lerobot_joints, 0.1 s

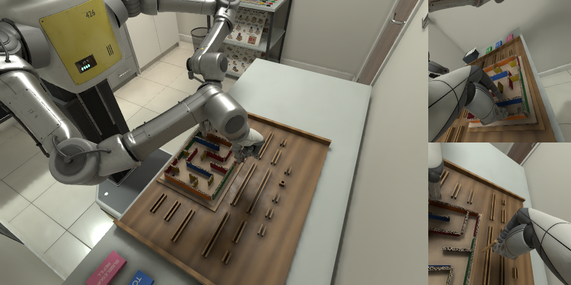R joints 63 27 -49 85 65 -79 -8, 710 -28 128, -3 -21 -98, 41 89 -20, 0, tips 17 44 134, 18 57 136, 7 49 68, -11 47 60. L joints 63 57 -82 126 55 -39 24, 526 57 91, 0 -6 -100, -36 93 -6, 13, tips 15 -30 134, 16 -71 136, 7 -47 79, -11 -44 70. Torso joints 725. Base. Camera 865 -427 698, -35 55 -76, 86 50 -3
{"right_j1.pos": 62.6, "right_j2.pos": 26.6, "right_j3.pos": -48.8, "right_j4.pos": 84.6, "right_j5.pos": 64.8, "right_j6.pos": -78.7, "right_j7.pos": -7.5, "right_grip.pos": 0, "right_thumb_x.pos": 17.5, "right_thumb_y.pos": 44.3, "right_thumb_z.pos": 134.3, "right_index_x.pos": 17.7, "right_index_y.pos": 56.9, "right_index_z.pos": 135.6, "right_middle_x.pos": 7.2, "right_middle_y.pos": 48.5, "right_middle_z.pos": 67.8, "right_ring_x.pos": -10.9, "right_ring_y.pos": 46.9, "right_ring_z.pos": 60.3, "left_j1.pos": 63.0, "left_j2.pos": 57.1, "left_j3.pos": -81.9, "left_j4.pos": 126.4, "left_j5.pos": 55.1, "left_j6.pos": -38.5, "left_j7.pos": 23.8, "left_grip.pos": 12, "left_thumb_x.pos": 15.2, "left_thumb_y.pos": -30.1, "left_thumb_z.pos": 134.3, "left_index_x.pos": 16.1, "left_index_y.pos": -70.8, "left_index_z.pos": 135.7, "left_middle_x.pos": 6.6, "left_middle_y.pos": -46.9, "left_middle_z.pos": 79.0, "left_ring_x.pos": -10.9, "left_ring_y.pos": -43.6, "left_ring_z.pos": 70.5, "t1.pos": 724.7, "forward.pos": 0.0, "left.pos": 0.0, "turn_left.pos": 0.0}

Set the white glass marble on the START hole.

{"right_j1.pos": 63.2, "right_j2.pos": 29.0, "right_j3.pos": -49.4, "right_j4.pos": 88.2, "right_j5.pos": 77.0, "right_j6.pos": -85.8, "right_j7.pos": -26.9, "right_grip.pos": 0, "right_thumb_x.pos": 17.4, "right_thumb_y.pos": 57.1, "right_thumb_z.pos": 129.5, "right_index_x.pos": 19.9, "right_index_y.pos": 43.3, "right_index_z.pos": 130.4, "right_middle_x.pos": 7.2, "right_middle_y.pos": 48.3, "right_middle_z.pos": 67.6, "right_ring_x.pos": -10.9, "right_ring_y.pos": 47.0, "right_ring_z.pos": 60.3, "left_j1.pos": 52.9, "left_j2.pos": 57.6, "left_j3.pos": -75.7, "left_j4.pos": 133.1, "left_j5.pos": 35.2, "left_j6.pos": -53.1, "left_j7.pos": 49.1, "left_grip.pos": 14, "left_thumb_x.pos": 14.8, "left_thumb_y.pos": -28.8, "left_thumb_z.pos": 134.3, "left_index_x.pos": 15.8, "left_index_y.pos": -71.5, "left_index_z.pos": 135.7, "left_middle_x.pos": 6.3, "left_middle_y.pos": -47.1, "left_middle_z.pos": 79.5, "left_ring_x.pos": -10.9, "left_ring_y.pos": -43.7, "left_ring_z.pos": 70.6, "t1.pos": 724.8, "forward.pos": 0.0, "left.pos": 0.1, "turn_left.pos": 0.0}
